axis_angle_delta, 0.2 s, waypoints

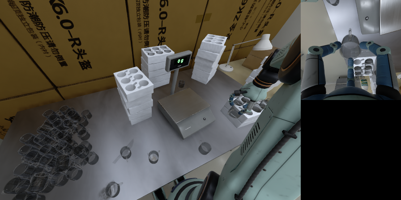R 213 -386 1058, -1 1 -100, 76 -65 -1, 53, tips 0 -35 146, 29 16 146, -30 17 146. Base. Head -22 47. Camera 48 180 1505, 63 -26 -73, -38 -93 0

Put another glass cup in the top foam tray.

position: -0.1 -6.8 0.1; rotation: -0.03 0.01 -1.00 18.2; gripper: 3.8; thumb: 0.0 1.0 -0.2; index: -1.2 -0.6 -0.3; middle: 1.2 -0.7 -0.4
base: 0.0 0.0 0.0
